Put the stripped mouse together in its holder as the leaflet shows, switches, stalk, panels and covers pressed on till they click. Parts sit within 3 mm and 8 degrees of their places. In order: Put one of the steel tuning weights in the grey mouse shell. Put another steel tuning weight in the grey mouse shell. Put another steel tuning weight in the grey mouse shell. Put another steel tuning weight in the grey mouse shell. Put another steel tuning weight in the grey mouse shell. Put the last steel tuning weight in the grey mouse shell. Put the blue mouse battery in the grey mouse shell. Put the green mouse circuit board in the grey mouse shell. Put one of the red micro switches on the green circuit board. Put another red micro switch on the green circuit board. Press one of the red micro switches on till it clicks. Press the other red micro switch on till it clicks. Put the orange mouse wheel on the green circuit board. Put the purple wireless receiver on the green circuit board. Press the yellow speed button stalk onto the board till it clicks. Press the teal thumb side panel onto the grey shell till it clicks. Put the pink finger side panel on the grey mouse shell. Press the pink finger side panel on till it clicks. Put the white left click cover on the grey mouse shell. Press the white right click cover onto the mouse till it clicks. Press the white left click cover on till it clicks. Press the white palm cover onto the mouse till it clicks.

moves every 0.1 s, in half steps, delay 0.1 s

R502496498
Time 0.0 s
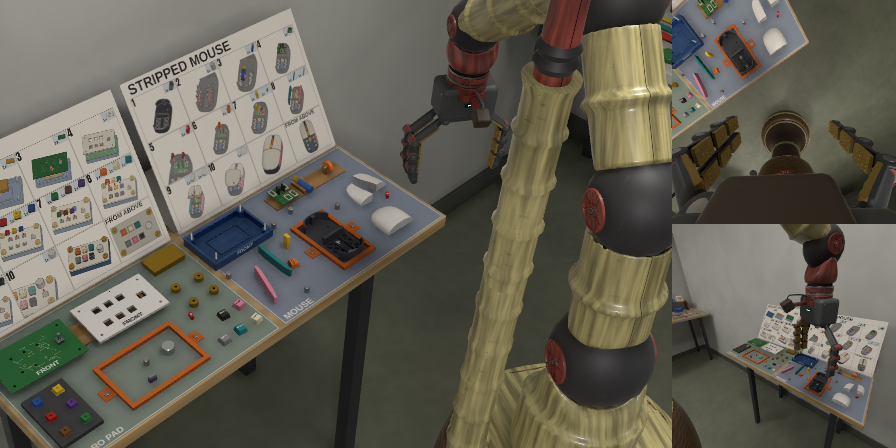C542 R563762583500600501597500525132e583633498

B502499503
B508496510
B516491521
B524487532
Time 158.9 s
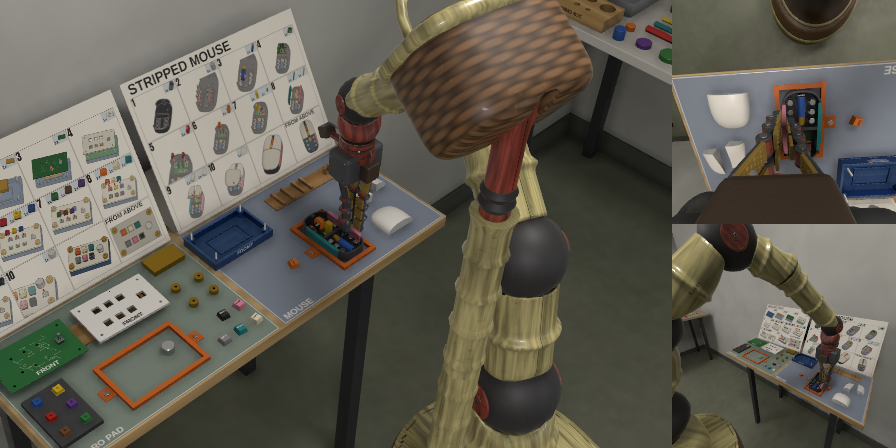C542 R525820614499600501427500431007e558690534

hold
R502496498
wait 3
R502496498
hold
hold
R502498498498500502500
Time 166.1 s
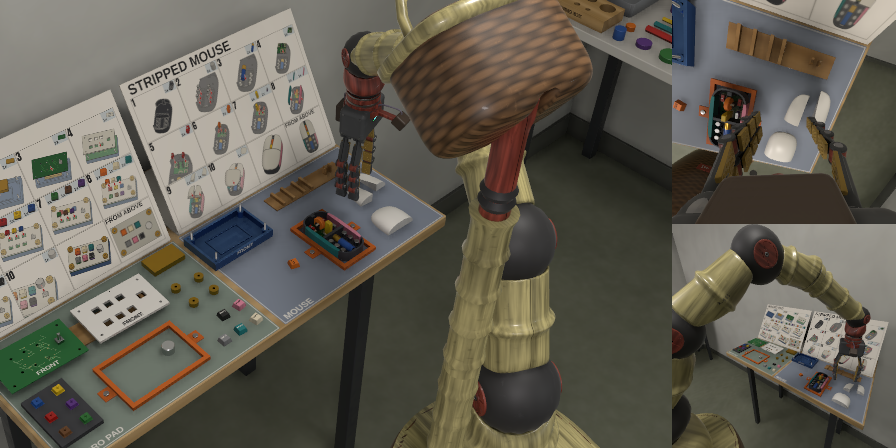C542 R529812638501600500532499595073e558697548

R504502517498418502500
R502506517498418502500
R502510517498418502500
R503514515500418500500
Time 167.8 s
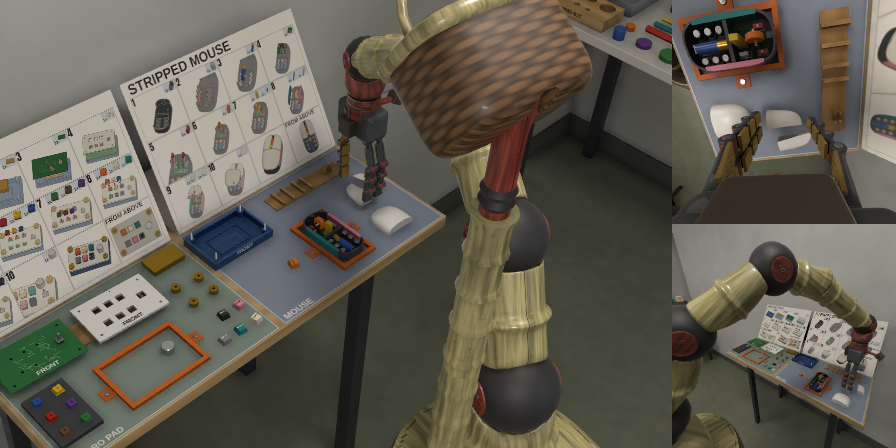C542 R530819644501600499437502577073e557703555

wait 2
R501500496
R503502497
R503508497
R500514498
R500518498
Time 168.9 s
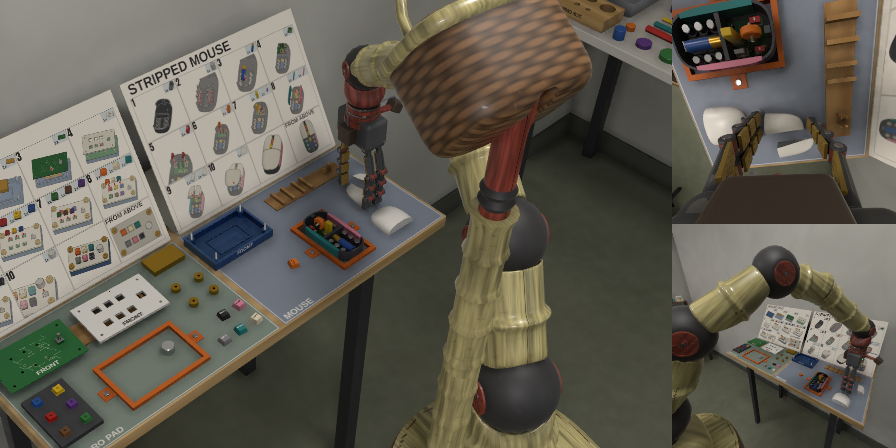C542 R530824644501600499437502577073e556705556

hold
hold
R500496498500500500482
hold
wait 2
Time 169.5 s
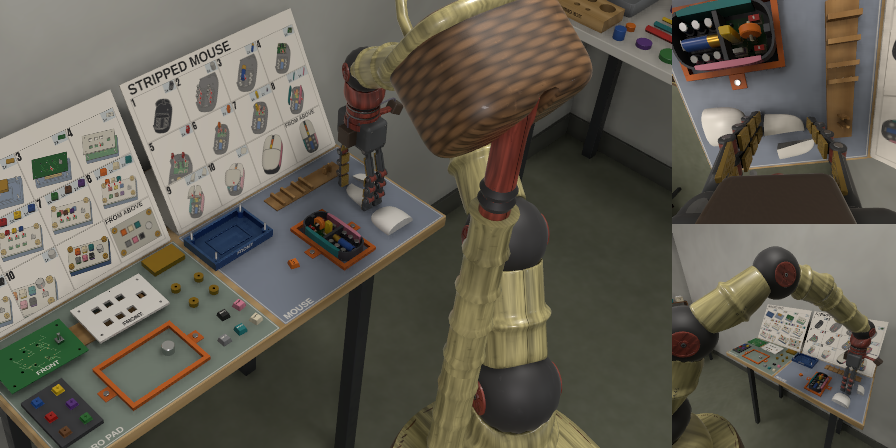C542 R530825644501600499437502577073e556705556

hold
hold
hold
hold
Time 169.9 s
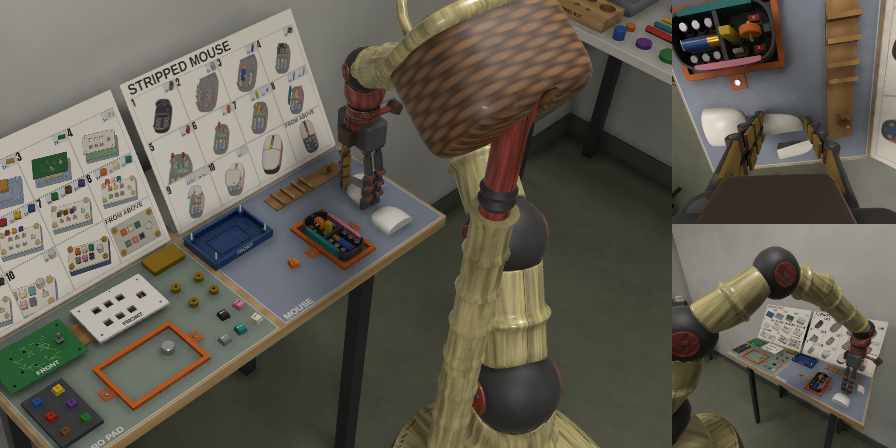C542 R530825644501600499437502577062e556705556

R498496498502500500493
hold
hold
hold
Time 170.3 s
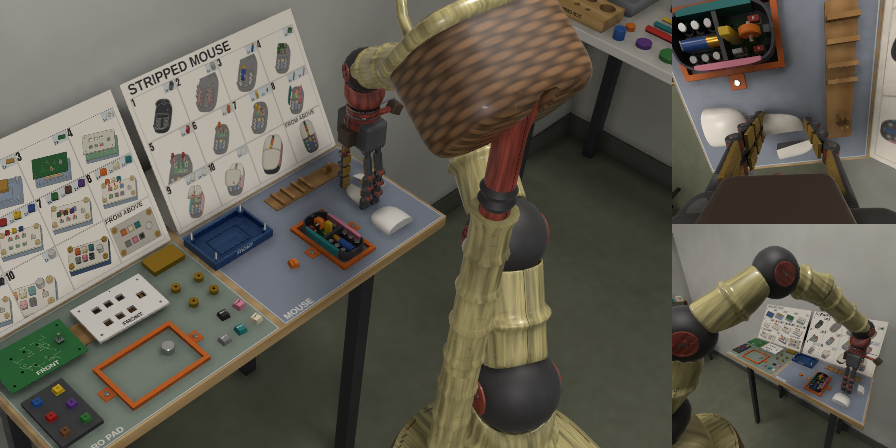C542 R530825644501600499437501577062e556705556

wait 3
R500482498
R501466496
R494444489
R484438472498498500500
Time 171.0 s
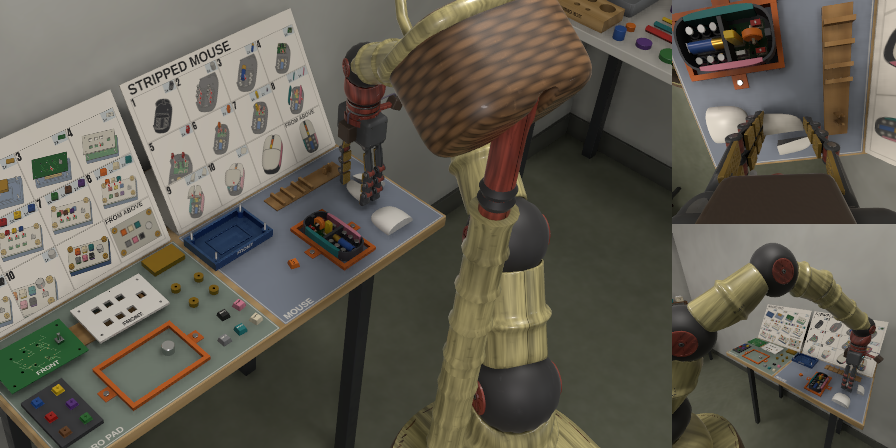C542 R529819643501600500437501577062e557702554

R464444447498494500500
R449462425498492500500
R439480411498492500500
R439488411498492500500
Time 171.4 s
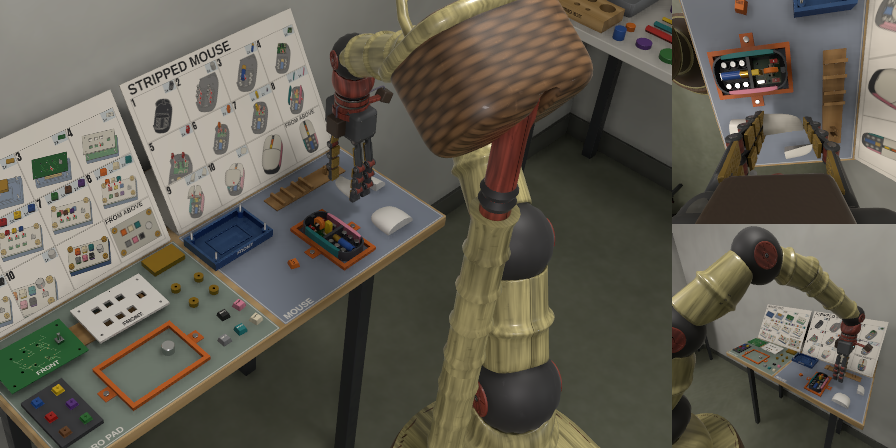C542 R520811630501600499433502575062e555695543

R444494418498492500500
R452498428498494500500
R461506443498496502500
R472512459498496502500
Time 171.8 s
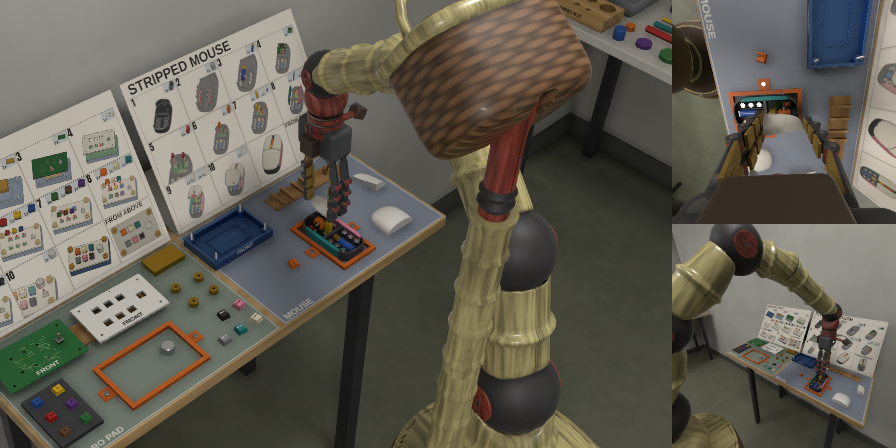C542 R510811616502600499430502572062e552691535

R487518477
R496516491
R502510498
hold
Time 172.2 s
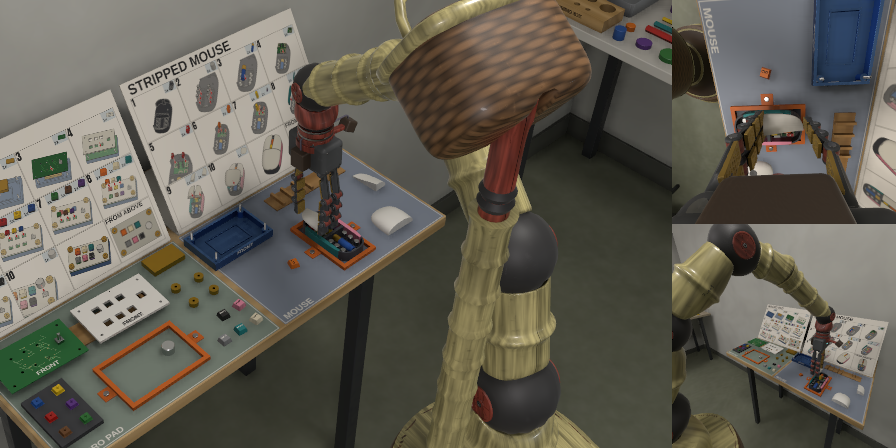C542 R508815613502600498429503571062e550692535

hold
hold
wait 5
R504498501
R504500501
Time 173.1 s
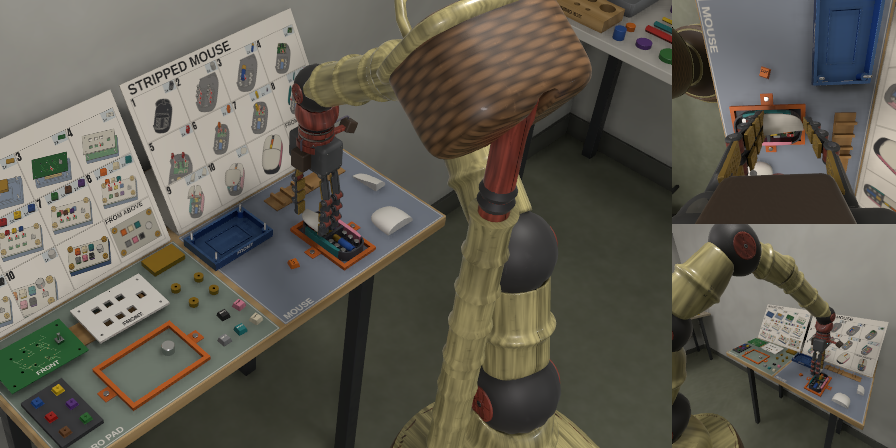C542 R508815613502600498429503571062e550692535

R504508501
R502516498502498500500
R504516501
R504508501
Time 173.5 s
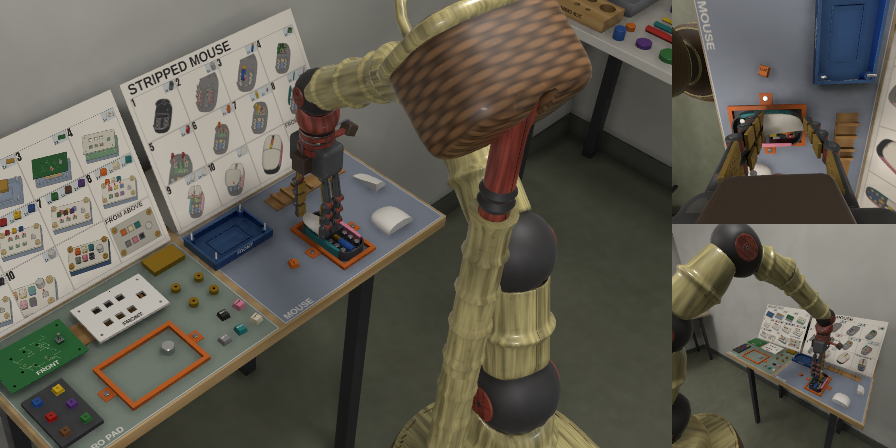C542 R508818613502600499429502570062e550693536

R504502501500500500504
R504502499
R502502498
R502502500
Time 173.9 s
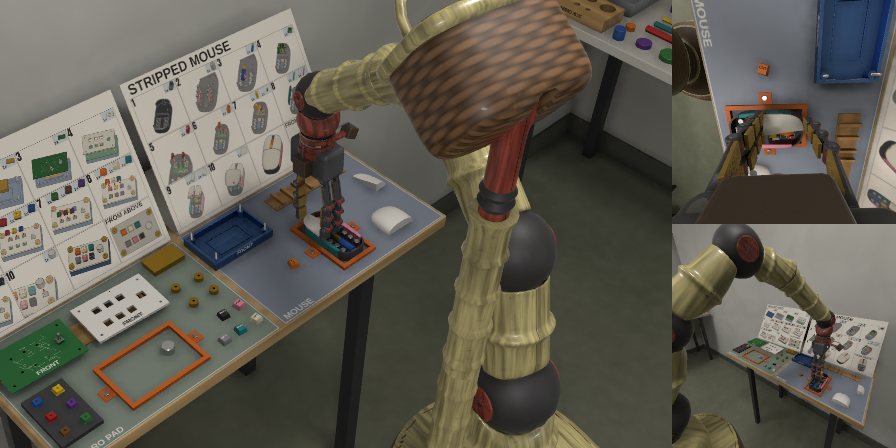C542 R509819613502600499429502570062e550693537

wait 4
R502502498
R502506498
R502510498
R502516498
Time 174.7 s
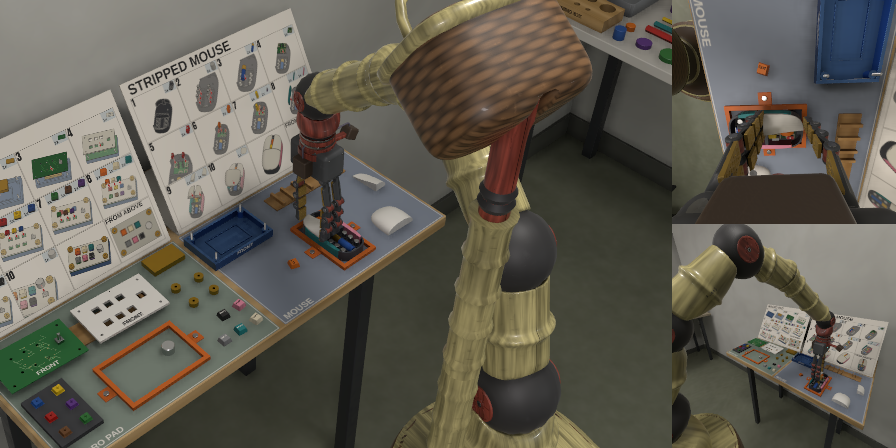C542 R509820614502600499429502570062e550694537

R502520498
R502522498
hold
hold
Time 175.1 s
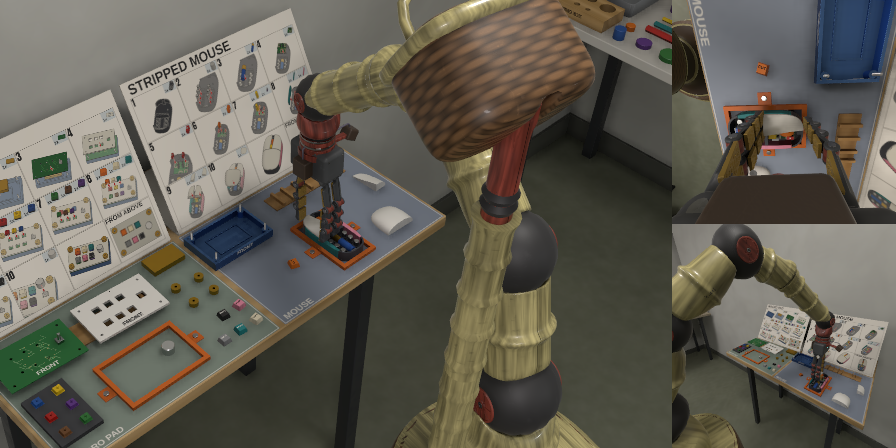C542 R509820614502600499429502570062e549694538

R502516498
R502508498
R502502498
R502498498500502502510
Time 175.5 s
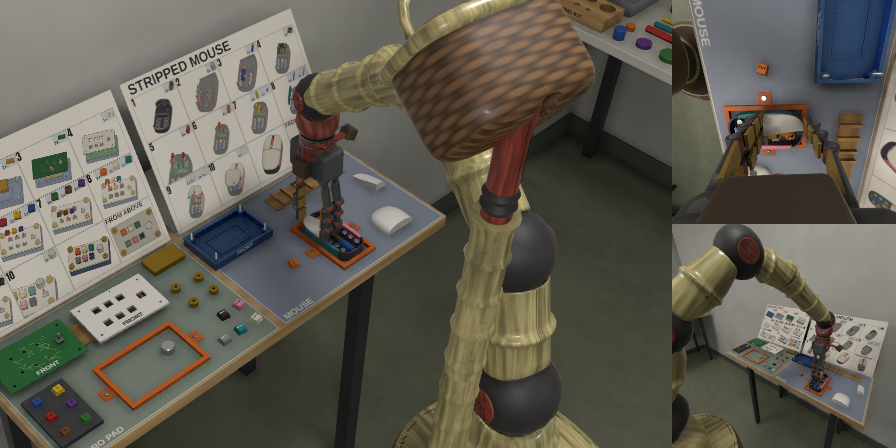C542 R509820614502600498429503570062e549694538

R502496498500500502507
hold
R502498498502500500500
hold
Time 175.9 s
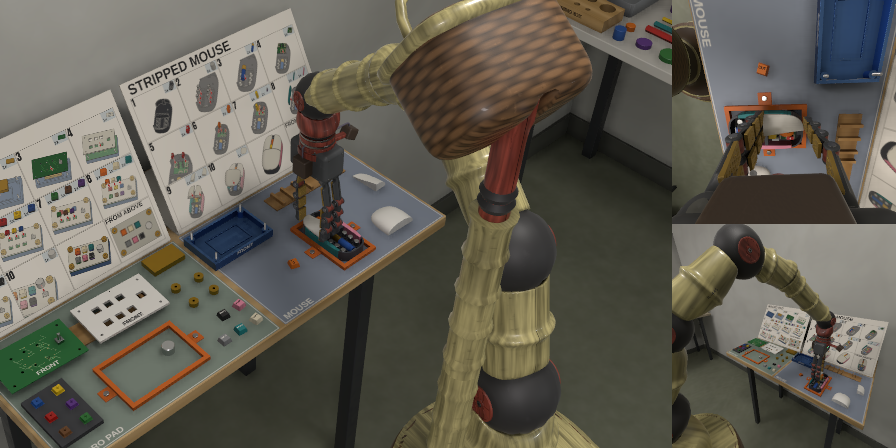C542 R509820614502600498429502570064e550694537

hold
Re495500513
hold
hold
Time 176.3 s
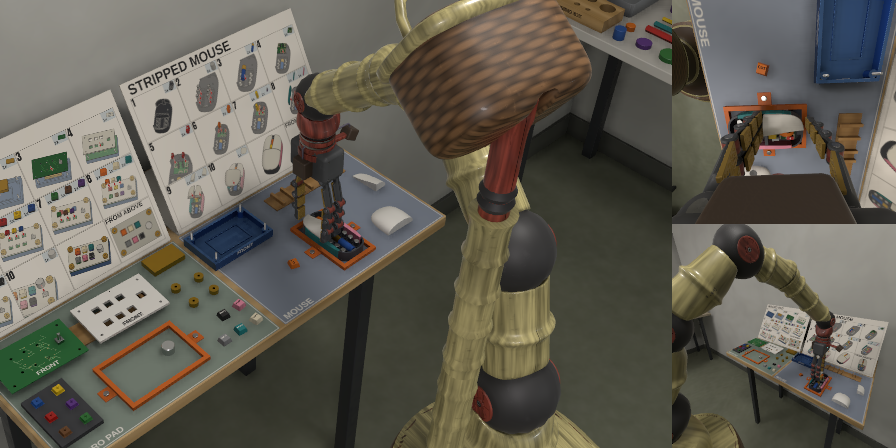C542 R509820614502600499429502570069e550693537

hold
hold
R502482500
R503466503500500500504
R511450517
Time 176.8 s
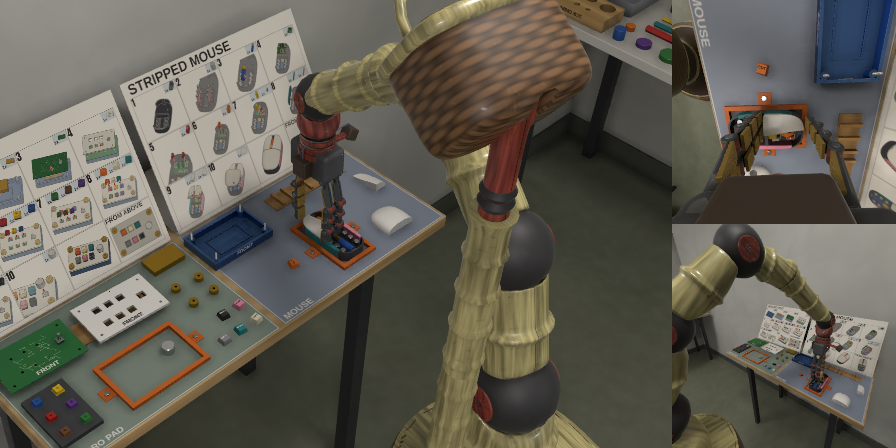C542 R509818614502600499429502570069e550692536

R524450532
R540464560500498500500
R556484580
R562496591500498500500
